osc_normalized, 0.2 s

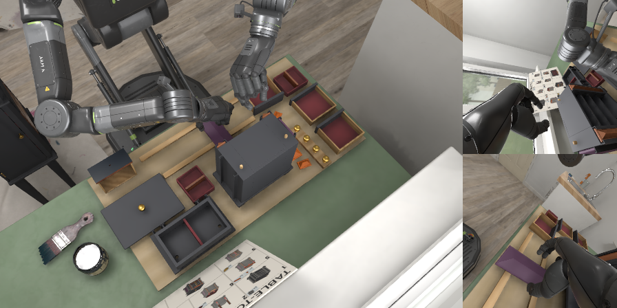R 458 -5 848, 1 0 -100, 0 100 0, 63, tips 15 8 125, 24 86 126, 6 86 125, -10 40 66, -21 39 60. L 600 22 1111, 59 -7 -80, -9 99 -15, 14, tips 15 -26 124, 16 -67 125, 6 -44 74, -10 -40 66, -22 -39 60. Base. Camera 967 -325 1887, -34 26 -90, 59 81 1

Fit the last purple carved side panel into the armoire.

[-0.001, -0.002, -0.002, 0.000, 0.000, 0.000, -0.32, 0.000, 0.000, 0.000, 0.000, 0.000, 0.000, 0.000, 0.000, 0.000, 0.000, 0.000, 0.000, 0.000, 0.000, 0.000, -0.039, -0.089, 0.052, 0.149, -0.148, -0.065, 0.70, 0.000, 0.000, 0.000, 0.000, 0.000, 0.000, 0.000, 0.000, 0.000, 0.000, 0.000, 0.000, 0.000, 0.000, 0.000, 0.000, 0.000, 0.000]
